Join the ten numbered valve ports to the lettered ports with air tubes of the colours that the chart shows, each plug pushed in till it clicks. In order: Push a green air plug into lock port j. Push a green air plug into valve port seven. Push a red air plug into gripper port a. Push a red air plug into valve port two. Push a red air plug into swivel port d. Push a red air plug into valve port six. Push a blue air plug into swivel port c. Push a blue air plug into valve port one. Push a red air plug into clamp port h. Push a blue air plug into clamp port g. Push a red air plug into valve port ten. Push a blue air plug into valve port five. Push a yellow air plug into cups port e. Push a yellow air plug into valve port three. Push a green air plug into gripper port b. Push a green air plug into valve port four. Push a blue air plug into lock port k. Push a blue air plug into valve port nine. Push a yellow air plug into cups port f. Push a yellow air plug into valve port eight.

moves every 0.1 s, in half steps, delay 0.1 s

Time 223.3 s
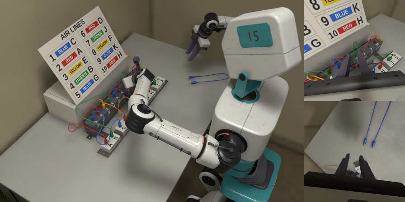C546 R549759579470594517524525406036e644707567 L466760530462567564586500551028e488697414

L488526521
L483534525
L485532526
L486524520
L493518514
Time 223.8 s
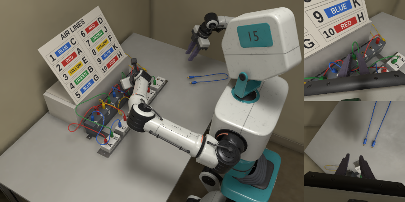C546 R549759579470594517524525406036e644707567 L463767536462567564586500551023e489702419

L495510507
hold
hold
L500498500500500500477
hold
L499500502
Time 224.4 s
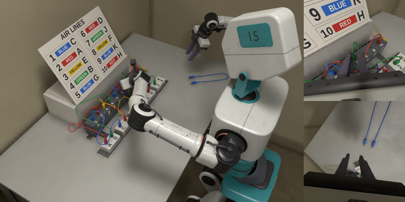C546 R549759579470594517524525406036e644707567 L462769537462567564586500551023e489704421

hold
hold
hold
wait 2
L500508500
L501518498
